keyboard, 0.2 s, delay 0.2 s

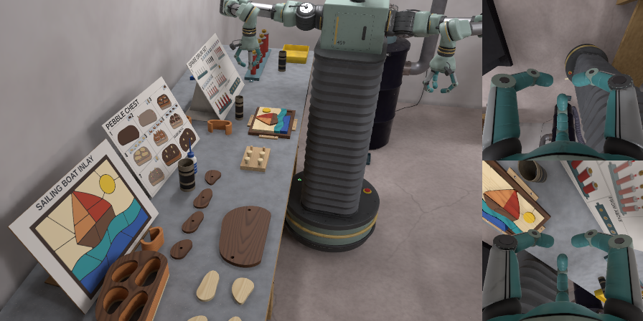R 34 781 1928, 0 100 0, -11 0 99, 30, tips 0 -23 132, 20 12 133, -20 11 133. L 761 757 1628, 0 100 0, -93 0 -37, 33, tips 0 24 133, 21 -12 133, -21 -13 133. Base. Camera 981, 0 55 83, 100 0 0

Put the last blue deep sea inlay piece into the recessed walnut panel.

R> a27 r26 w44 q5 x1
